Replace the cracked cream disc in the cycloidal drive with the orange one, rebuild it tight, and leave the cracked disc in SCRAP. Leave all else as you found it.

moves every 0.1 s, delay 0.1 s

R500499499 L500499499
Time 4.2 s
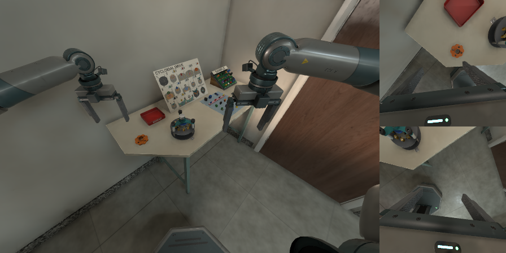C545 R552588338500600500600500507128e633533316 L408603366500600500600500507128e357547298

B504498500
B515494500
B528490500
B538487500
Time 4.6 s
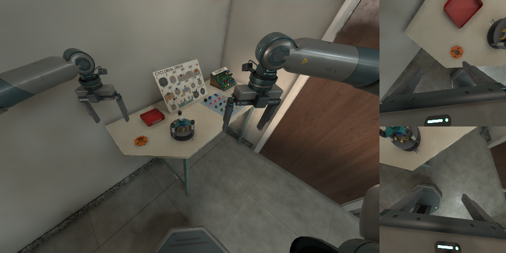C544 R552588339500600500600500507128e633533316 L408602367500600501600500507128e358548299

B540486500
B534487500
B522492500
B509497500
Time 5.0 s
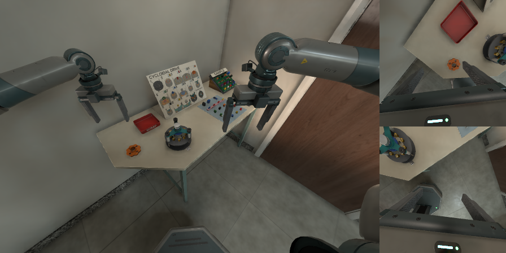C545 R551589337500600499600500507128e632532312 L407603365500600499600500507128e357547295

hold
hold
hold
hold
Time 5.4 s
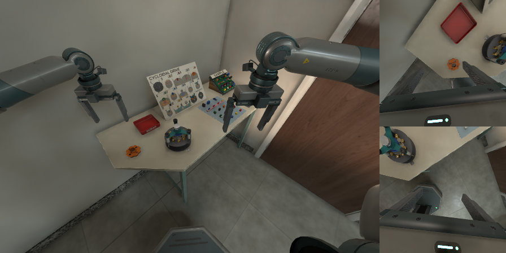C544 R552588338500600500600500507128e633532316 L407602366500600500600500507128e357547299

hold
hold
hold
hold
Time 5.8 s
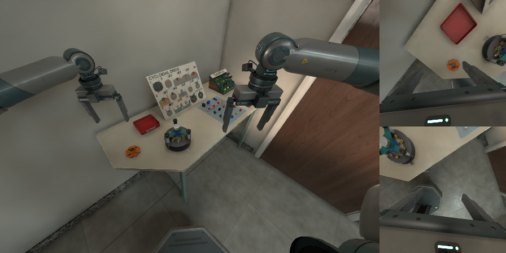C545 R552588338500600500600500507128e633533316 L408603366500600500600500507128e357547298

hold
hold
R503495497500500500460 L504492499500512500460
R507490493500500500460 L509485498500525500460
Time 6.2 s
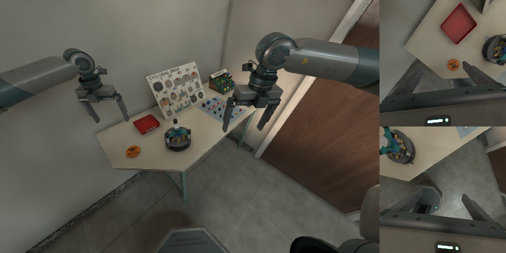C545 R552588338500600500600500507125e633533316 L408602366500600500600500506128e357547298

R516490486500500500460 L521479496500538500460
R523495481500500500462 L534479494500544500460
R522503483 L548482492500548500460
R516508488 L557485492500549500482e526491526
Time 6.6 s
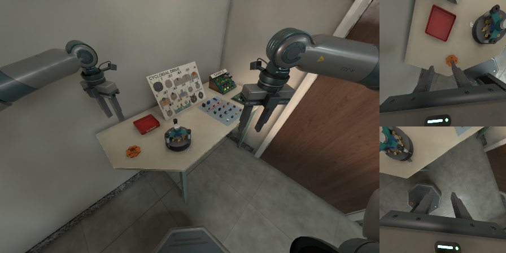C545 R557586334500600500600500507050e637532312 L416596365500600500592500461046e360545301

R508508494500500500500 L562491491500550500500
L563496491500549500500
L564500490500549500500
L564503490500549500500
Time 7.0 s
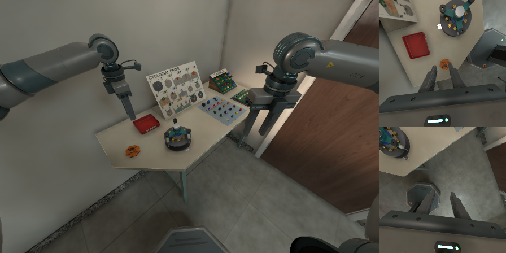C545 R560587332500600500600500507050e640534308 L437592362500600500553500415039e369542310

L563507490500550500500
L561511491500550499500e541505528
L555515492500549499500
L546519493500548499500
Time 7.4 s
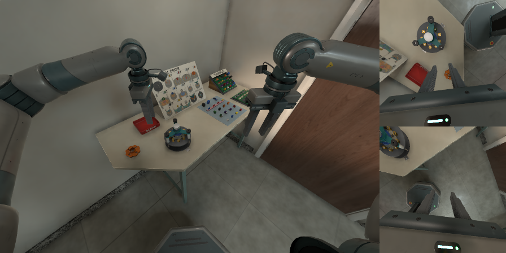C545 R560588331500600500600500507050e640534308 L459596359499600500494500400039e383544321

L531521494500544499500
L518519496500538499500
L507513498500524500500
hold
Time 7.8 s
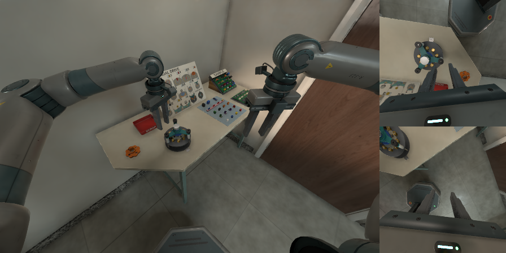C545 R560588331500600500600500507050e640534308 L470603358500600500445500417039e392548327

hold
L500499499
L500499499500500499500
hold
hold
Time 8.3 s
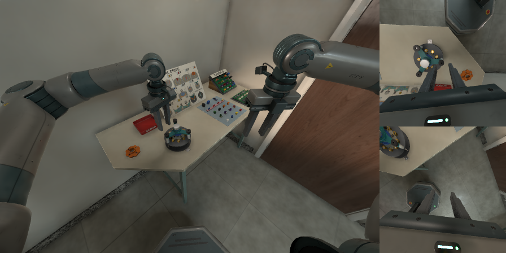C545 R560588331500600500600500507050e640534308 L471604358499600500441500420039e393550327

hold
hold
R499499498 L499499498
R498498498 L498498498
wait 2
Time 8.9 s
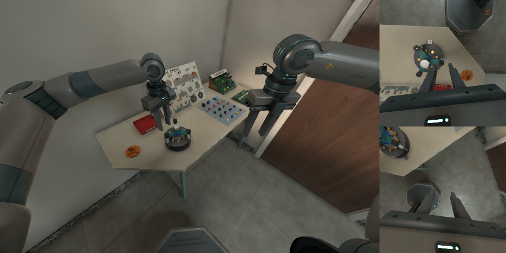C545 R560588331500600500600500507050e640534308 L471604358500600500441500420039e393550327

hold
hold
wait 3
L500505499500520500497
L500510500500541500500
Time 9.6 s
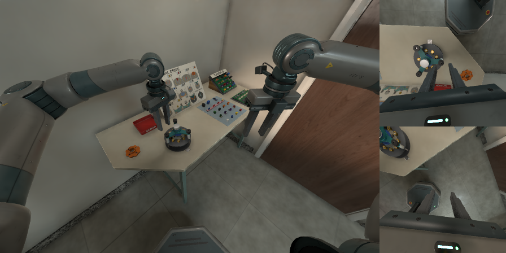C545 R560588331500600500600500507050e640534308 L471604358500600500441500420039e392550327

L501514500500555500500e502509501
L500515501501558500500
L500515500501559500500
L500515500500559500500
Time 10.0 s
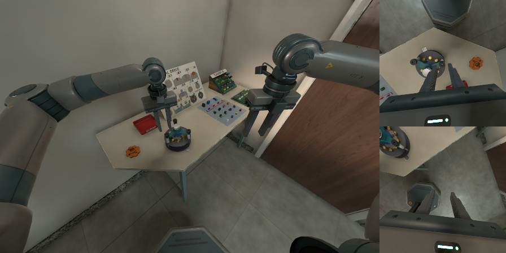C545 R560588331500600500600500507050e640534308 L471608358500600500407500464036e393552327

L500514501500559500500
L500514501500559500500
L500514501500559500500e500506500
L500515500500556500500
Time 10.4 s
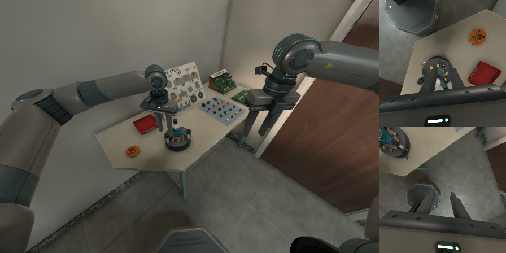C545 R560588331500600500600500507050e640534308 L471613359500600500404500527036e393556327

L500515500500539499500
L500514499
L499512499
L499508499500501500500
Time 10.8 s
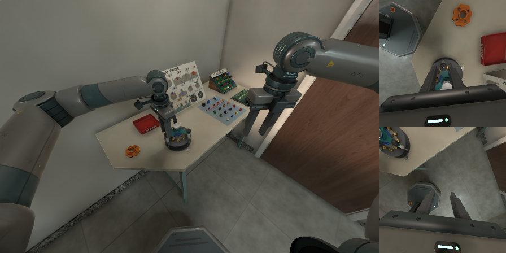C545 R560587331500600500600500507050e640534308 L471619359500600500436500577036e393558327

hold
hold
hold
hold
hold
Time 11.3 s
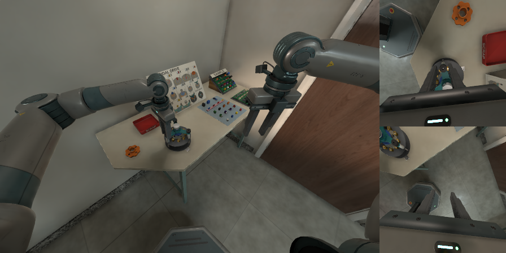C545 R560587331500600500600500507050e640534308 L471621359500600500437500578036e393559327

hold
L500499499500476500465
L499499500500452500500
L499499500501435500500
L499499499501432500500
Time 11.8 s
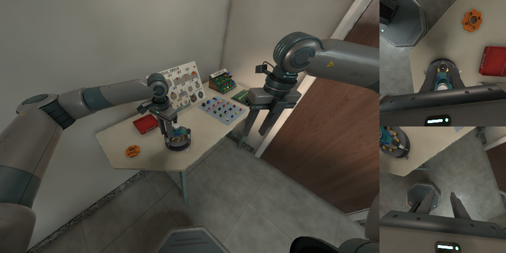C545 R560587331500600500600500507050e640534308 L471621359500600500414500552036e393560327

L500499499500431500500e501502500
L500500499500431500500
L500499499500431500500
L500499499500431500500
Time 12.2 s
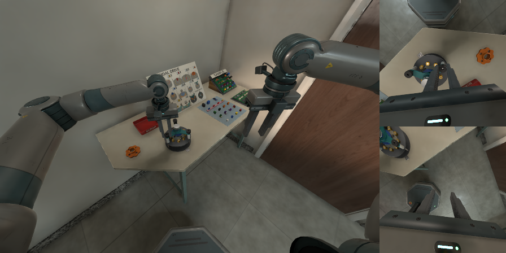C545 R560588331500600500600500507050e640534308 L471622359500600500405500470024e393562327

L499499499500431500500
L499499499500431500500
L499499499500431500500e500502500
L499499499500431500500
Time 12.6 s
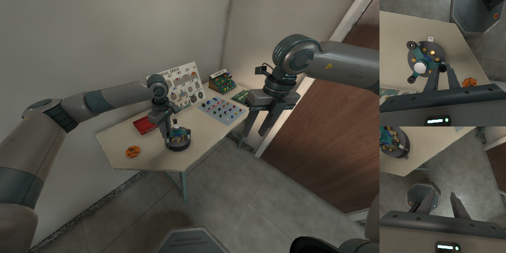C545 R560588331500600500600500507050e640534308 L471622359500600500460500408024e393564327

L499499498500430500500
L499499498500430500500
L499499498500431500500
R499499498 L499499498500431500500
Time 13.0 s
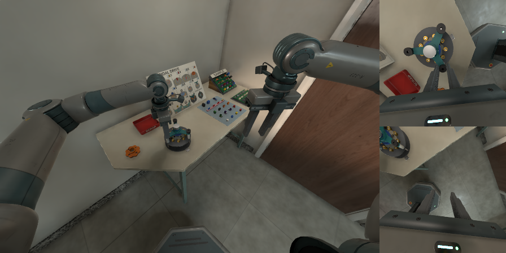C545 R560588331500600500600500507050e640534308 L471621359500600500543500410024e393564326

L499499498500431500500
L499499497500431500500e502505500
L499499497500431500500
L499499497500431500500
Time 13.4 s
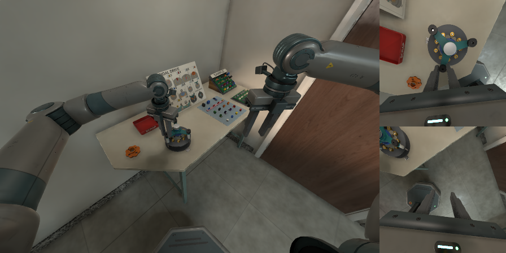C545 R560588331500600500600500507050e640534308 L471621359500600501596500473024e394567326

L500499497500431500500
L500499497500431500500e502507500
L500499497500431500500
L500499497500431500500
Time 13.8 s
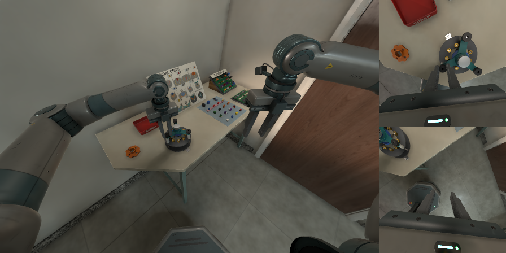C545 R560588331500600500600500507050e640534308 L471621359500600501584500554024e394569326

L500499497500434499500e502505500
L501499497500469499500e496482501
L501499498500515499510e495469502
L501499498500551499509
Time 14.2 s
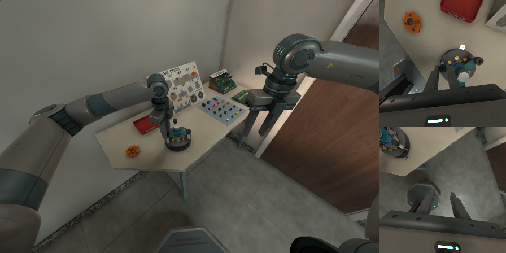C545 R560588331500600500600500507050e640534308 L471621359499600500538500593024e395569326

R500499499 L500499498500566500500
L499499499500569500500e498492500
L499499499500569500500
L499499499500569500500
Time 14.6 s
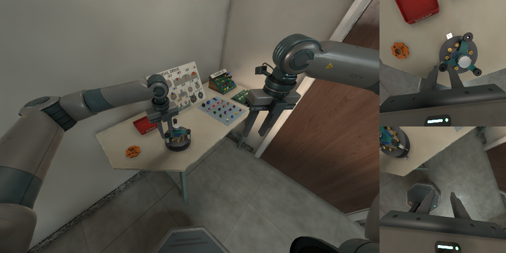C545 R560588331500600500600500507050e640534308 L471621359500600500592500540033e393562327

L500499499500570500500
L500499499500570500500
L500499499500569500500
L499499499500569500500e502497501
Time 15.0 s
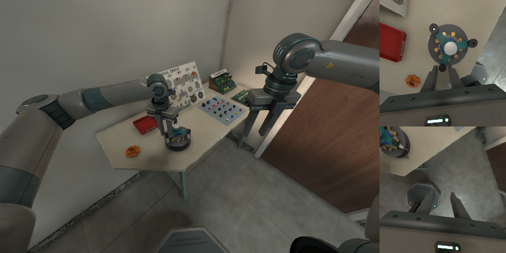C545 R560588331500600500600500507050e640534308 L471621359500600500594500466033e393560327

L499499499500569500500
L499499499500569500500
L499500499500569500500
L499500499500569500500e502497501
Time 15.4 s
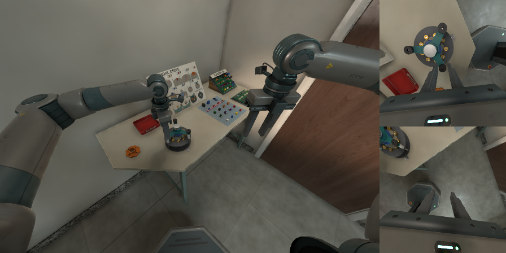C545 R560588331500600500600500507050e640534308 L471621359500600500527500404033e393560327

L500499499500569500500
L500499499500569500500
L500499499501569500500
L499499499501569500500e499496500
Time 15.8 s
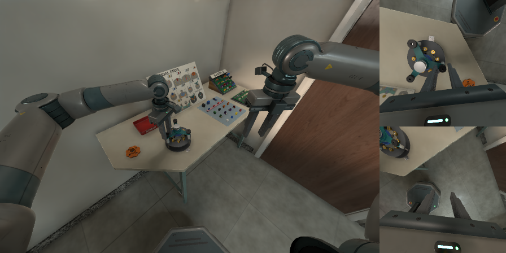C545 R560588331500600500600500507050e640534308 L471622359500600499445499416033e393559327

L499499499500569500500
L499499499500569500500
L499499499500570500500
L499499499500570500500
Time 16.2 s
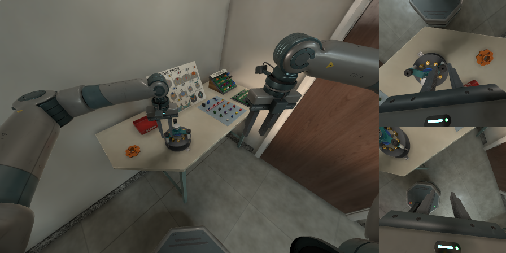C545 R560588331500600500600500507050e640534308 L471621359500600500403500476033e393557327

L499499499500569500500e500498500
L500499499500569500500
L500499499500554500500
L499499499500532500500
